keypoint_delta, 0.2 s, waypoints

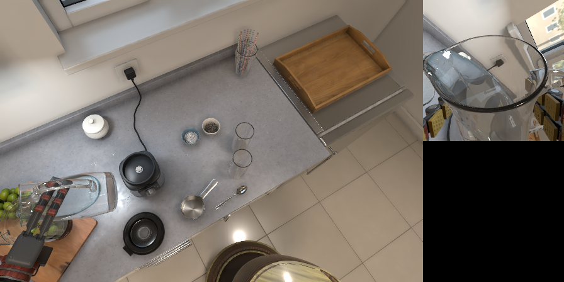R -365 688 144, 11 30 95, 48 -85 21, 105. Camera 964, 3 92 39, 100 -4 0

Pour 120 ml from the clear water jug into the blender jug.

R498497498511491505495503499
